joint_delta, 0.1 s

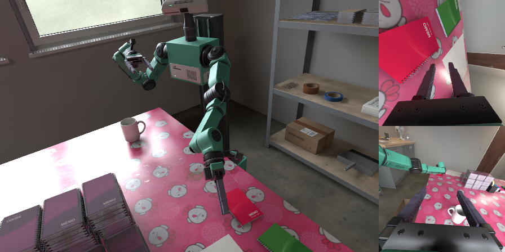R joints 14 33 13 131 -80 81 -35, 353 -60 1047, 29 92 -25, 96 -27 11, 80. L joints 57 35 -28 26 3 -40 -39, 627 628 799, 51 62 -60, 39 46 80, 34. Torso joints 636. Camera 1006 926 1393, -58 -63 -51, -68 72 -11

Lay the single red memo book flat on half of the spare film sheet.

R500500500501500500501500 L466512523534502494497500
